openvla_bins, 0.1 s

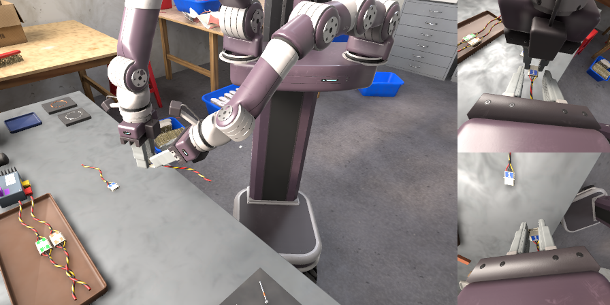R -208 17 740, -1 80 59, 29 -57 77, 23. L -163 7 714, -79 31 52, 30 -55 78, 38. Camera 542, 1 -81 -59

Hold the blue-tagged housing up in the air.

128 128 128 128 128 128 0 126 132 132 128 128 128 104
